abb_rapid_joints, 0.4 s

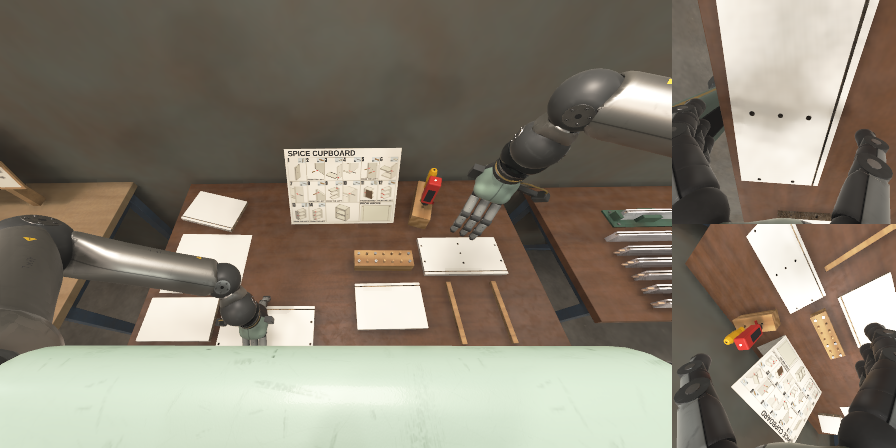R joints 109 64 -112 119 -77 -9 -10, 504 -347 364, 25 -8 -97, -86 43 -26, 126, tips 0 -92 134, 23 90 136, 0 90 136, -23 90 136. L joints 62 46 -124 116 -46 -38 -30, 256 221 51, -2 0 -100, 100 0 -2, 126, tips 0 91 135, 23 -89 137, 0 -89 137, -23 -89 137. Torso joints 922. Base. Head 0 57. Camera 124 0 855, 54 0 -84, 0 -100 0
T_ROB_R: MoveAbsJ [109.2,64.0,-112.0,119.3,-76.9,-9.4,-9.9], vmax, fine, tool0;
T_ROB_R: g_MoveTo 126.1;
T_ROB_R: Set_thumb [0.0,-92.1,134.3];
T_ROB_R: Set_index [23.0,90.1,136.1];
T_ROB_R: Set_middle [0.0,90.4,135.9];
T_ROB_R: Set_ring [-23.0,90.1,136.1];
T_ROB_L: MoveAbsJ [61.9,45.8,-124.1,116.1,-45.5,-38.4,-29.9], vmax, fine, tool0;
T_ROB_L: g_MoveTo 126.1;
T_ROB_L: Set_thumb [0.0,90.5,135.3];
T_ROB_L: Set_index [23.0,-88.7,137.1];
T_ROB_L: Set_middle [0.0,-88.9,136.8];
T_ROB_L: Set_ring [-23.0,-88.9,137.2];
Set_torso [921.9];
Set_base [0.0,0.0,0.0];
Set_head [0.0,57.3];

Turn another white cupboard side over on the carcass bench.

T_ROB_R: Set_thumb [0.0,-92.6,133.5];
T_ROB_R: Set_index [23.0,90.7,136.0];
T_ROB_R: Set_middle [0.0,89.9,136.2];
T_ROB_R: Set_ring [-23.0,90.6,135.5];
T_ROB_L: MoveAbsJ [58.1,43.6,-124.5,109.6,-40.0,-37.6,-34.7], vmax, fine, tool0;
T_ROB_L: Set_thumb [0.0,90.4,134.7];
T_ROB_L: Set_index [23.0,-88.5,137.6];
T_ROB_L: Set_middle [0.0,-89.0,136.7];
T_ROB_L: Set_ring [-23.0,-88.4,136.6];
Set_base [0.0,0.2,0.0];
